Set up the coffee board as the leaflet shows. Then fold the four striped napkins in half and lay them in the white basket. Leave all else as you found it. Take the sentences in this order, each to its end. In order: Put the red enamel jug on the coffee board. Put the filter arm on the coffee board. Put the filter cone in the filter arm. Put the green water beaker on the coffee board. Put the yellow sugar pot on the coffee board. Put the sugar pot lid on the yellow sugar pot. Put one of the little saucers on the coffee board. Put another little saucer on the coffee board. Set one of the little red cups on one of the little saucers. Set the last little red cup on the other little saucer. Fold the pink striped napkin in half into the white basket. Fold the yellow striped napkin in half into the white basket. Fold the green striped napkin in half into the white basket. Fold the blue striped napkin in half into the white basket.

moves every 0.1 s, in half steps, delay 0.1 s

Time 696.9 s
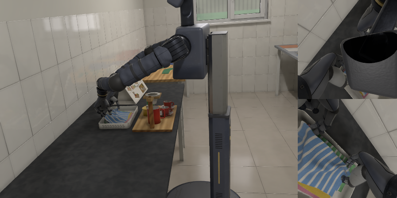C518 R425662718538592511407537509033t515523624i524571625m506572626r490541566l479539560e495573741 L418657676537592489580463453032t515477625i524430625m506429626r490460566l478461560e452586598

R488478503501500502500t500498500 L487480499i500498500
R492486502501500504500i500501500 L490484501501500502500
R496494501
L500498500501500502500
hold
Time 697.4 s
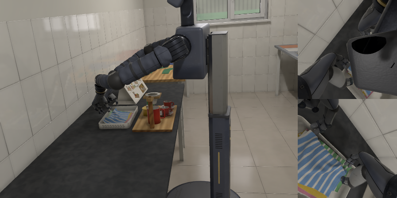C518 R423658719536592512407535509037t515521624i524573626m506573626r490541566l479539560e495570741 L416652677536593490581464453037t515479625i524427625m506427626r490460566l478461560e451584597

hold
R502494501498500501500t500499500i500501500 L501496498502500499500m500499500
R503490503499498502500t500497500i500503500m500503500 L501488496502500501500t500503500i500498500m500497500
R504482507497498505500 L502478493503500503500
R507476509495500505500t500497500i500503500m500503500 L504470491505500505500t500503500i500497500m500497500
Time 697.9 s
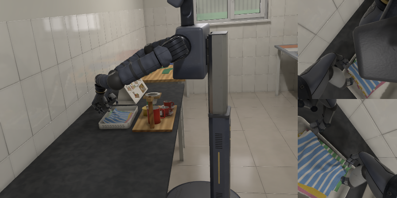C518 R423657719535593511407535508039t515520624i524574626m506574626r490541566l479539560e496569742 L416651676535593491581465453039t515480625i524426625m507426626r490460566l478461560e451584596

R509468510494500508500t500496500i500503500m500503500 L505464488506498507500t500504500i500496500m500496500
R512464511493500510500i500503500m500503500 L506460486507498509500e491482463
R516462512493498510500t500495500i500505500m500505500 L512460482505496509500t500505500i500495500m500495500
R519462515493498512500t500497500i500503500m500503500 L515462481505494509500t500503500i500497500m500497500
R525462514493498512500t500494500i500506500m500506500e538472545 L519464480505492511500t500506500i500494500m500494500
